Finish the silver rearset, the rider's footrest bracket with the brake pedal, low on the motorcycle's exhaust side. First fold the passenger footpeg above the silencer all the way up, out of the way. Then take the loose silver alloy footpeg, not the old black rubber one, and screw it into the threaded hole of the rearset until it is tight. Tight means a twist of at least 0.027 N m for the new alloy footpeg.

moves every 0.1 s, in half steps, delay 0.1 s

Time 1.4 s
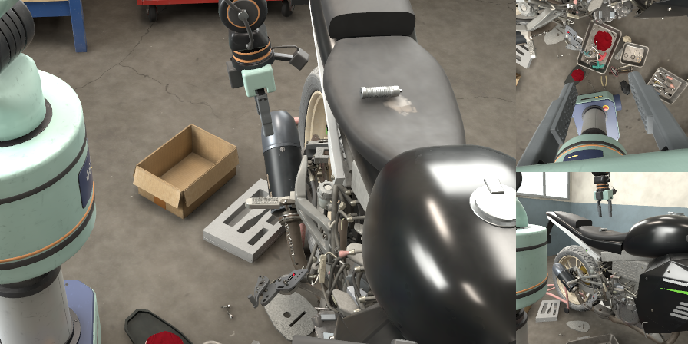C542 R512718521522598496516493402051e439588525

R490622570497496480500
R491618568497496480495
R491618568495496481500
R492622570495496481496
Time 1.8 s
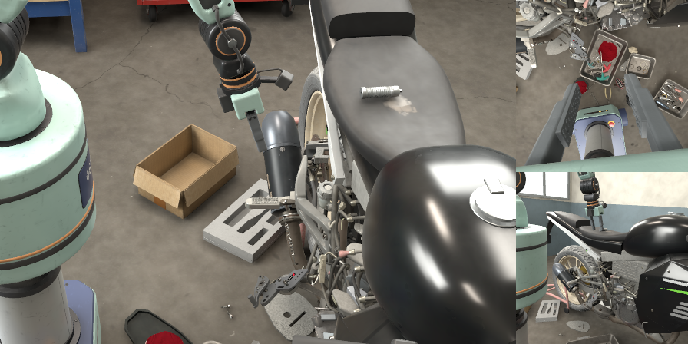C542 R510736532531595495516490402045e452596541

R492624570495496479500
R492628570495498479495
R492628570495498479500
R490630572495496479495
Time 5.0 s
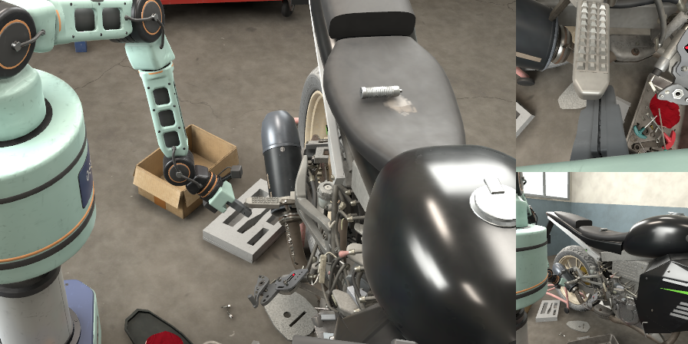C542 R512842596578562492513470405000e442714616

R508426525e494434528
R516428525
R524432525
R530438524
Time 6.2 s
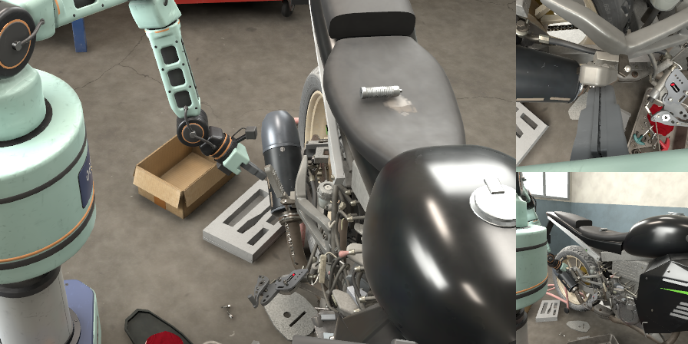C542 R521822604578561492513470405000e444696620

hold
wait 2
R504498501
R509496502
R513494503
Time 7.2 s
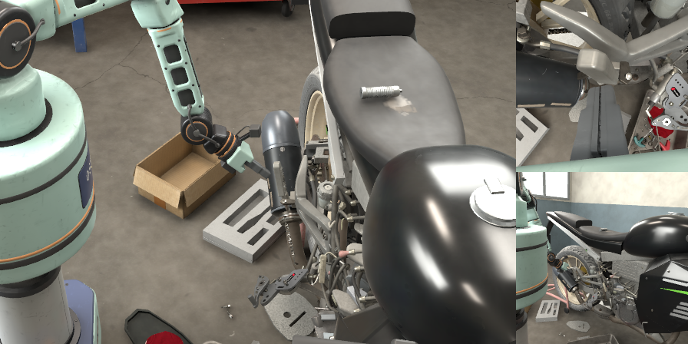C542 R524821605579561492513470405000e445695620

R515494505
R515494505
R515494503
R517494504
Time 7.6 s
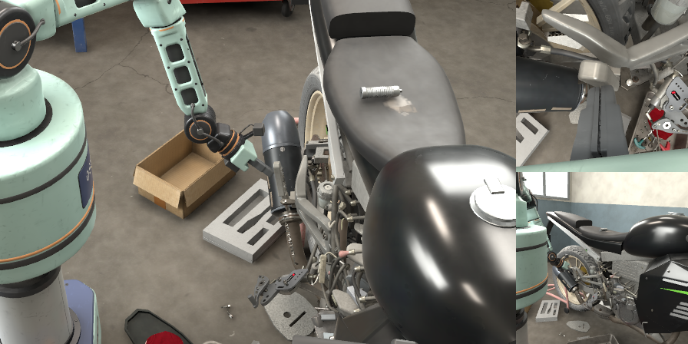C542 R525820605578562492513470405000e446695619

R500498500
hold
hold
hold
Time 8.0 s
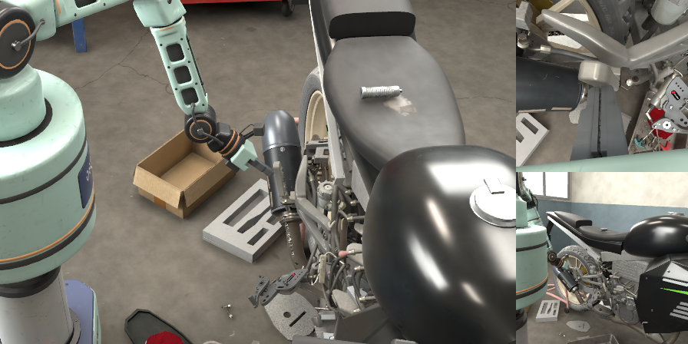C542 R525820605578561492513470405000e446695619

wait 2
R485482499
R472462496
R457434492
R452414487502500500510
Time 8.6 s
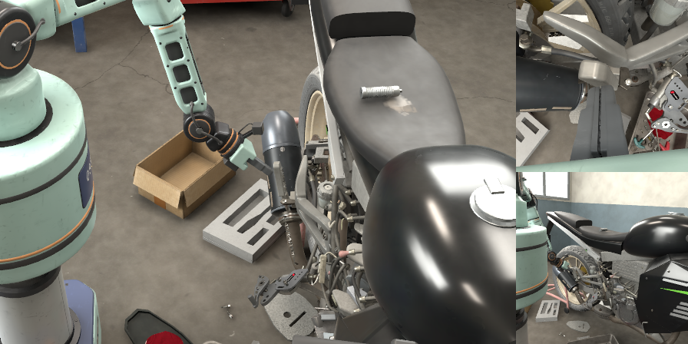C542 R524817605579561492513470405000e445691621

R464392480506500501508
R483374471511500502512
R500364465513500501500
R512358462515500501511
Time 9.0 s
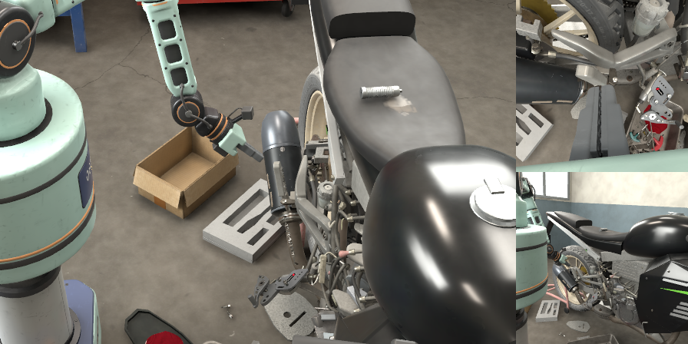C542 R519802602578562494513473405006e446672621

R516356461515498501500
R518356461516498500507
R518356461516498500500
R518356463516500500506
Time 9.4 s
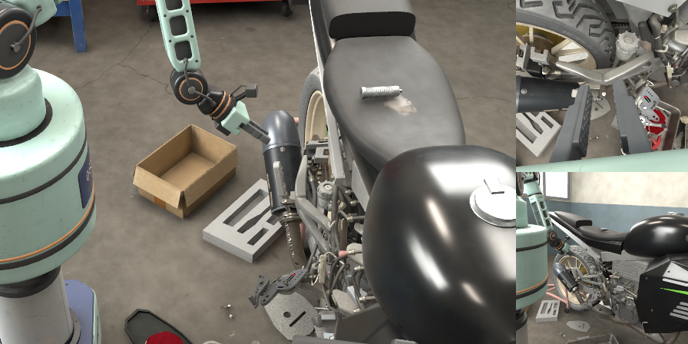C542 R521781596578562499514481403022e451650613

R518356461515500501500
R519356460515500501505
R520356462515500501500
R524356462516498500507
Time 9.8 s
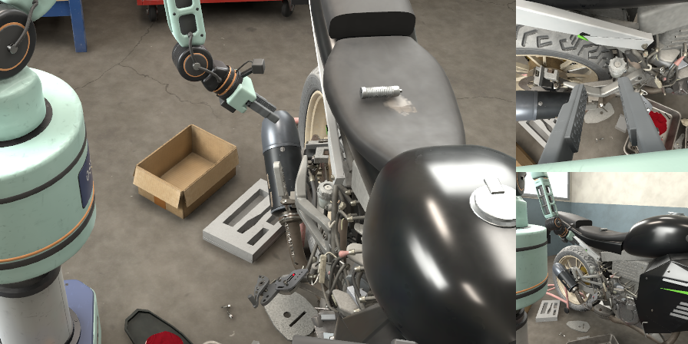C542 R523759591578563504515489402033e452629600

R538362462516498500500
R557372462515498501500
R586396465513500501500
R610420470
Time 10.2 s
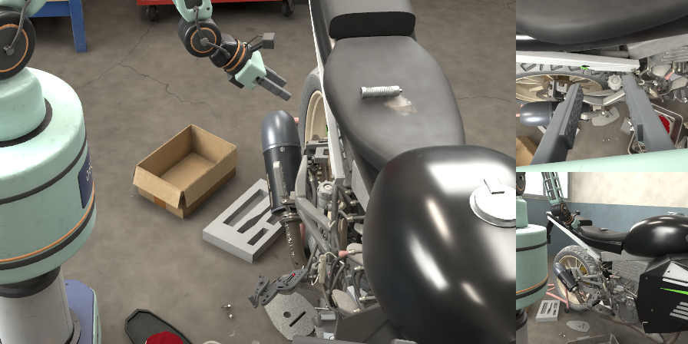C542 R531737585577562511515498401040e451611584

R630450476
R637474480502500500500
R628490484
R614498488
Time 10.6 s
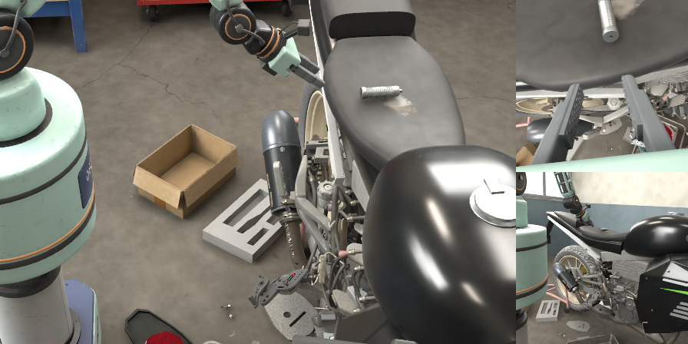C542 R550731582577562512515500401040e457611576

R592500491
R572500493
R548500495
hold
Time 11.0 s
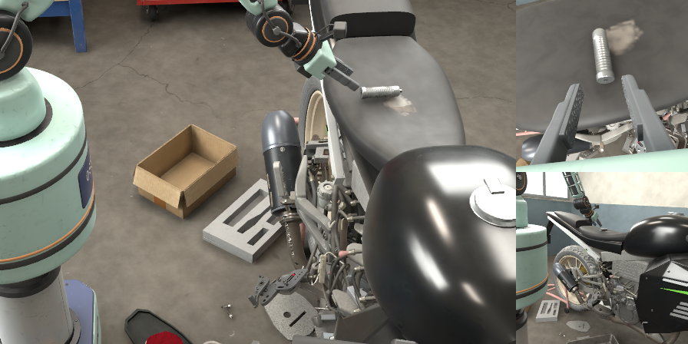C542 R562731580577562512515500401040e463616573

hold
hold
hold
R513510503500500500497e509516510
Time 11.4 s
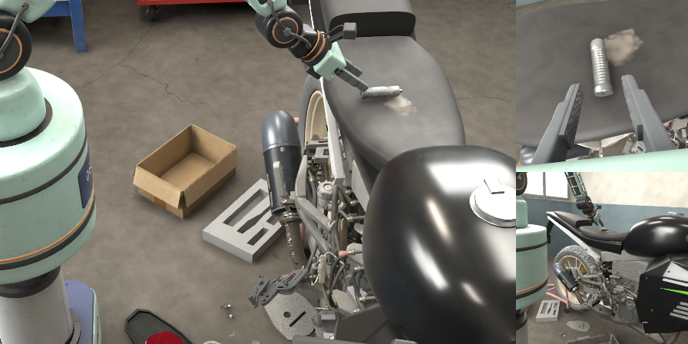C542 R564732580577562512515500401040e464616572

R528522506
R539532507500502500496
R541536509
R534532506
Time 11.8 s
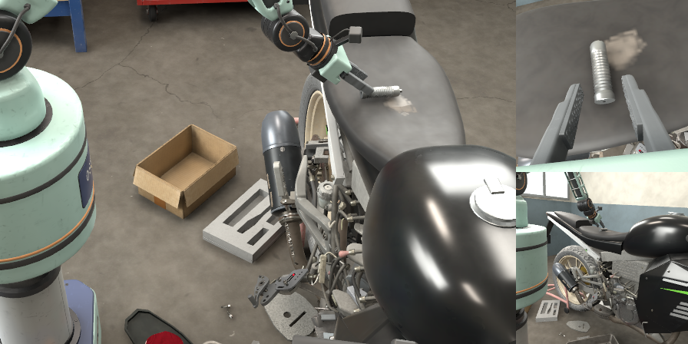C542 R570736581577562511514500401036e467621574

R526530504
R519524504
R513520503
R509512502
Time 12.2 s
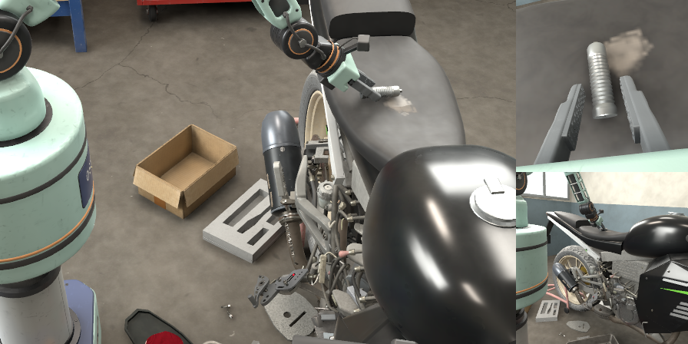C542 R573739582578562511514500401036e470626575

hold
hold
R500500500500500500464
hold
hold
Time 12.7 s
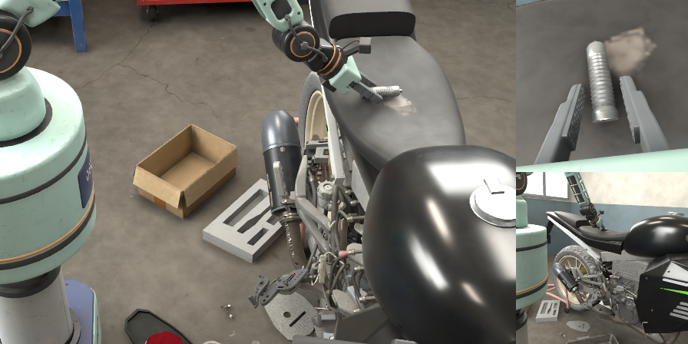C542 R573740582578562511514500401036e471626575

hold
hold
hold
hold
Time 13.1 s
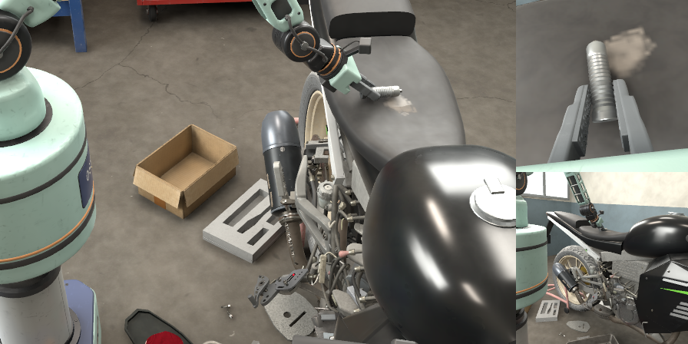C542 R573741582577562511514500401022e471627575

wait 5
R487478499
R472458496
R442444489499502506500
R411444480499506515500
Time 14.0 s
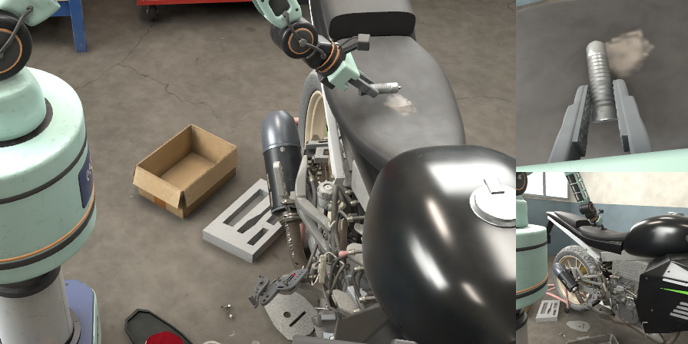C542 R570736582577562511514500401022e468622574

R380460471497508523500
R358474464497512530500
R342488459496512534500
R336498458495514538500
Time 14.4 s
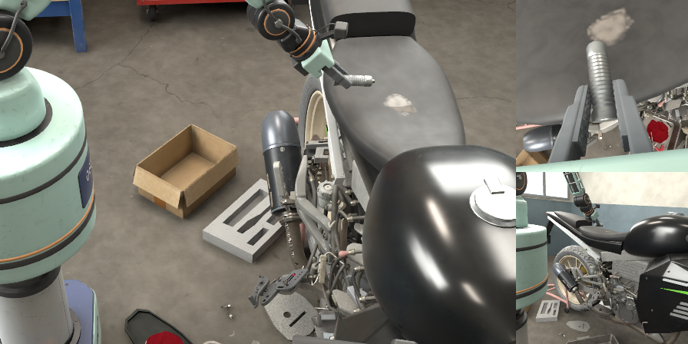C542 R548731576568573506509500400022e457609572

R336516456495514540500
R338536458496516542500
R355570462496516542500
R375600466495516540500
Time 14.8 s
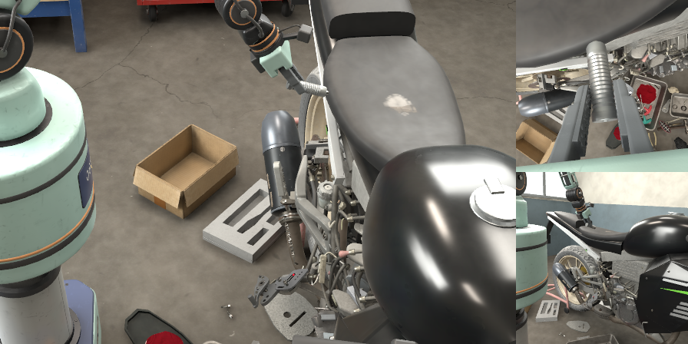C542 R528735571554584500502499400022e449602571

R403628473495512538500
R429644480496512534500
R451654483497510530500
R462658488496510528500
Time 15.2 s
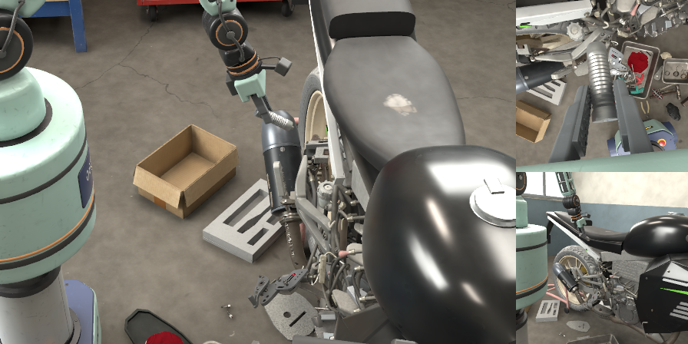C542 R515755567537593495496496400022e458611574

R469660489498508525500
R471660488498508525500
R471660490497508523500
R471660490497510523500
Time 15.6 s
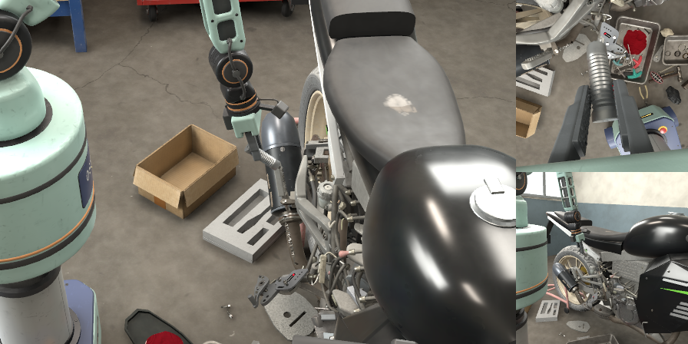C542 R511779566524597492492494400022e472630576

R471660492497510523500
R471658490498510525500
R471658490498508525500
R471658490498508525500
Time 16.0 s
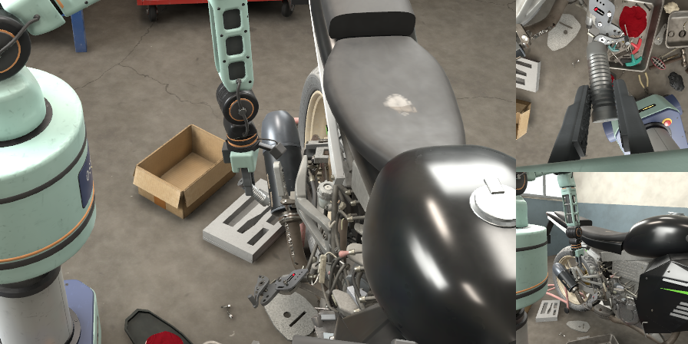C542 R507806564510599489488490401022e482651577

R471658490497508523500
R471656492497508523500
R477654491497508521500
R483648490499508521500
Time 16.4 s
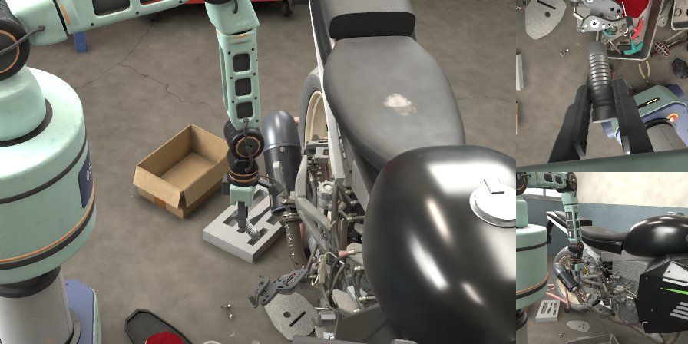C542 R503827563499599487486487402022e486674576

R495630489499506515500
R506610488500504510500
R514586489
R518566490
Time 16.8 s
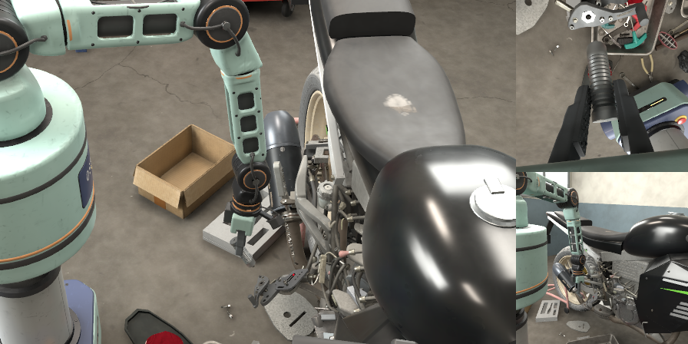C542 R503845561491599487484486402022e487694572

R517550492
R515536494
R509524496
hold
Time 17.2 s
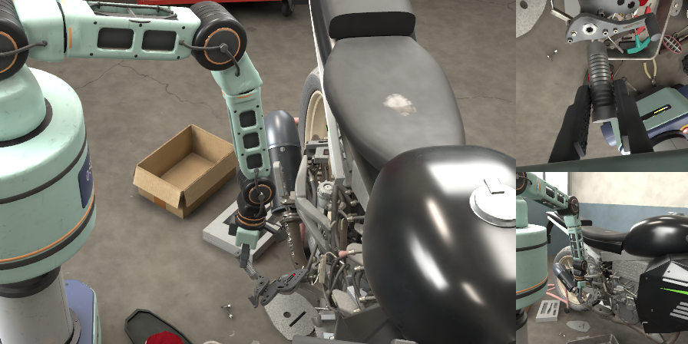C542 R505852560491599487484486402022e486701571

hold
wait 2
R502500501
R507502504
R510504506
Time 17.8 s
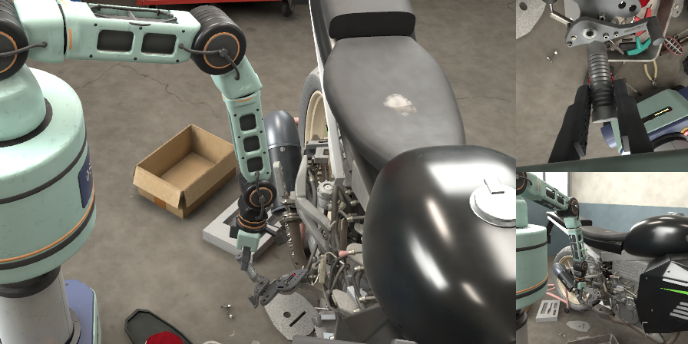C542 R506853560491599487484486402022e486702570

R510506506
R509508502
R506508501
R508508498
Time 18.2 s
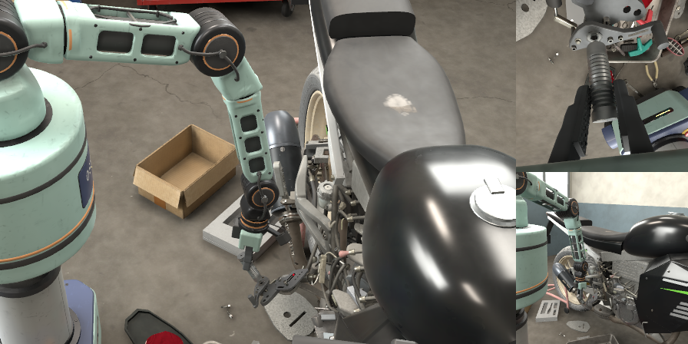C542 R507854561491599487484486402022e486704570

R506508499
R506506499
R504504499502504500500
R506504499505508497500
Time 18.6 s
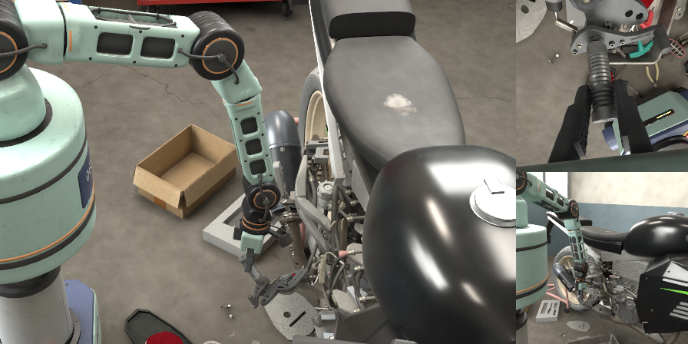C542 R508855561491599487484486402022e485705570

R506504501511516495500
R506504501517524492500
R507504503521532491500
R507504503524538490500
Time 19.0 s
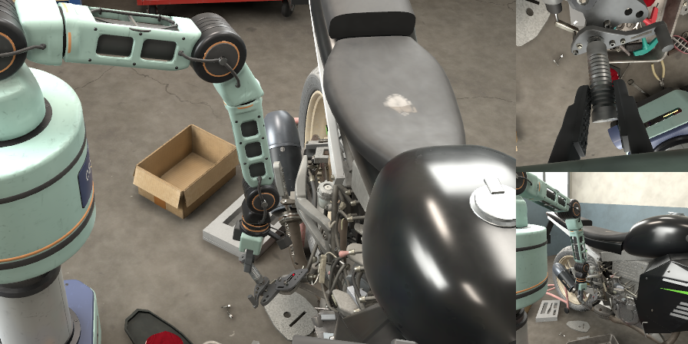C542 R508855561492599493476492403022e488704563

R507504503526542490500
R507504503528544489500
R507502503528544489500
R507502503528544489500
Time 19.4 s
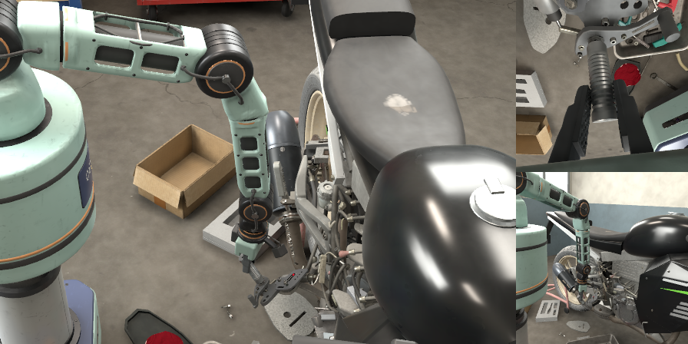C542 R508855562498600508457506410022e492703546

R506502501526544490500
R506502501526544490500
R506500501526544490500
R506500501524542490500
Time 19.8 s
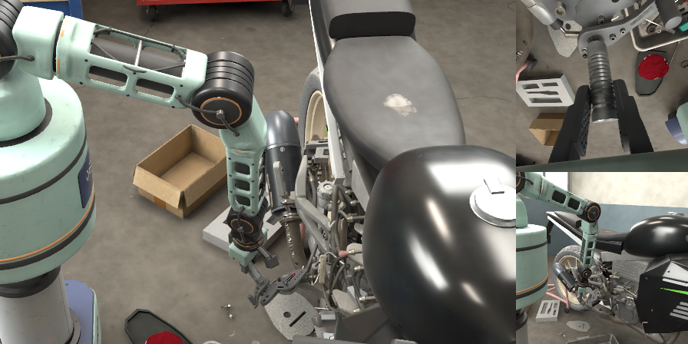C542 R509855563507597522439522424022e492706525

R506500499522538491500
R506498499517532494500
R504496499513524495500
R500492500
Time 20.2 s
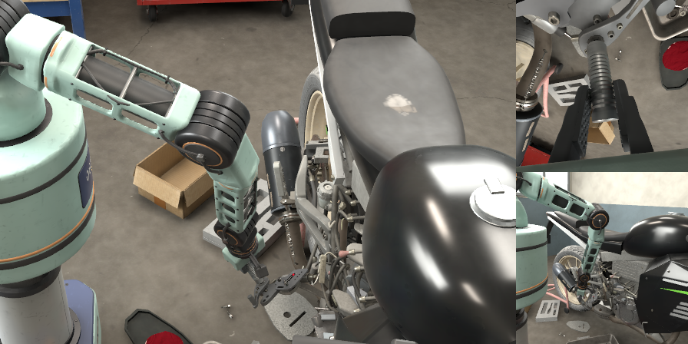C542 R509855563516593532428533439022e487712509

hold
R498492500
R498492500
hold
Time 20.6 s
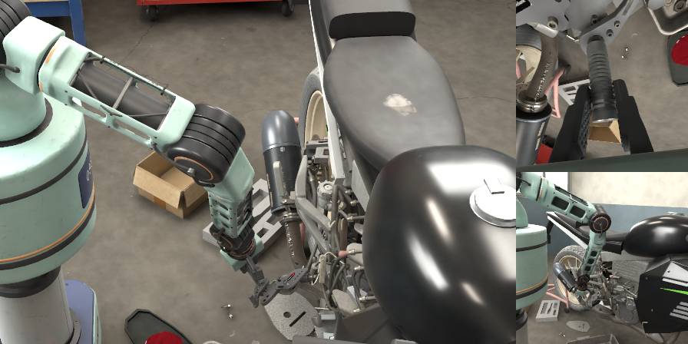C542 R509854563518593533425535443022e487712506

hold
R498494500
R500498500
R502500500500500500524
R504502499
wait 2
R500500498
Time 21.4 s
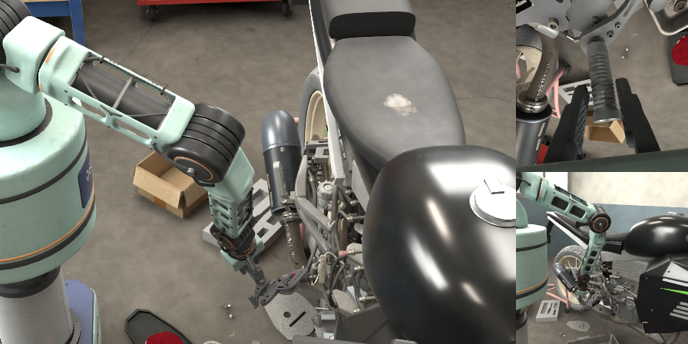C542 R510855563518593533425535443046e487713507

hold
R500500498498502499500
R501502498488506493500
R505502497477510483500e516492552
R505504497470514476500
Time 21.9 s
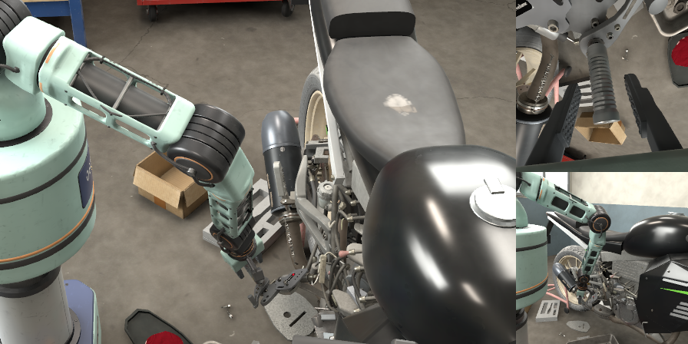C542 R510855563520593531425535444046e487712509

R507502494465516473500
R506502492463518472500
R506500490460518470500
R506500490460518470500
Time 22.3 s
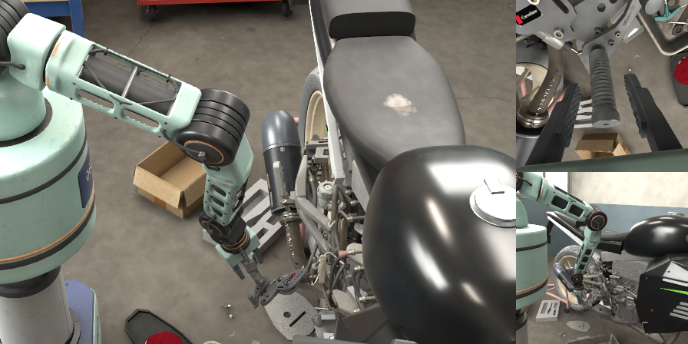C542 R511856562534593512425535444046e490712522

R504500491460518470494
R506498490460518470500
R504496493466524471475
R503496493494552473500
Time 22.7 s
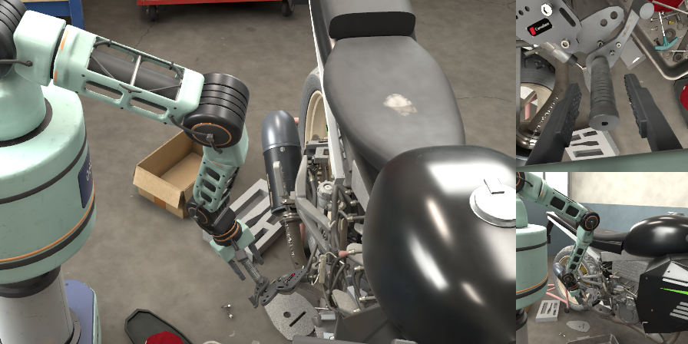C542 R512856561548587490425535444046e489715536

R499498496529584473500
R500498498559610470500
R500500498575622468496
R500500500582628466500e467554403
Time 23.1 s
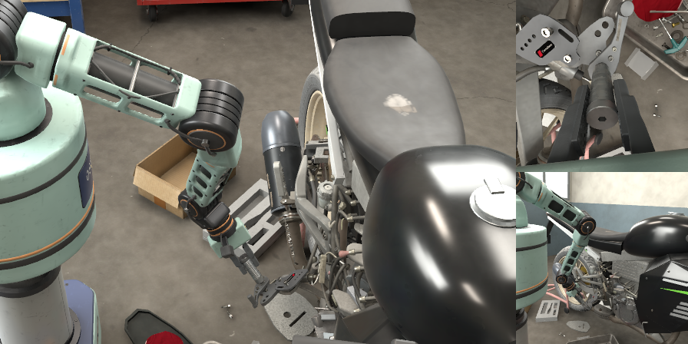C542 R512855560554582479416553491023e486723529

R500500500587630467495e477536436
R502500500587632467500e485518464
R502498500587630467500e497502488
R502498500585630468500e499502494
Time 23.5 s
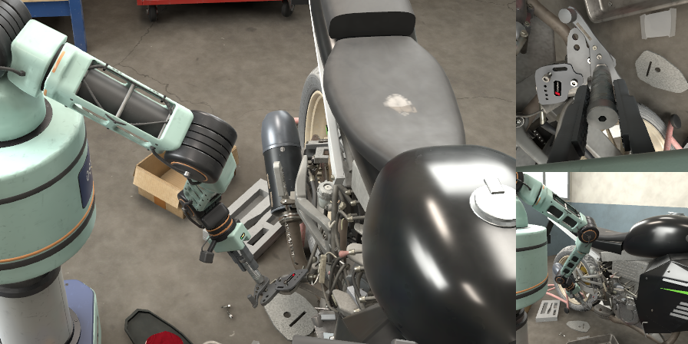C542 R512856560554582479439555557023e483727521

R502498500584630466500e500500498
R501498498584632466500e496504493
R501498498577620470511e488514476
R501498498538556485500
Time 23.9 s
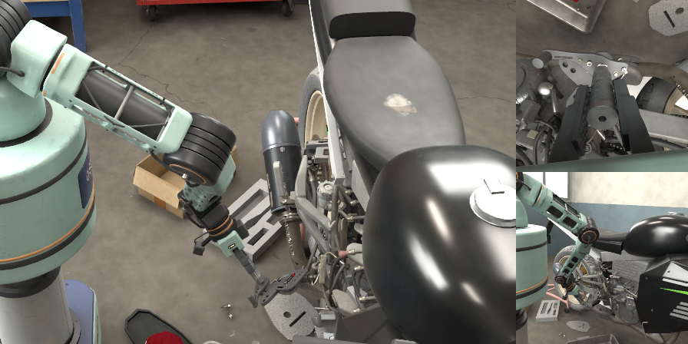C542 R512856560554582479508519598023e482728520

R501498498489482505500
R501498498447420521500
R500500500427388530500
R500498500417374532500
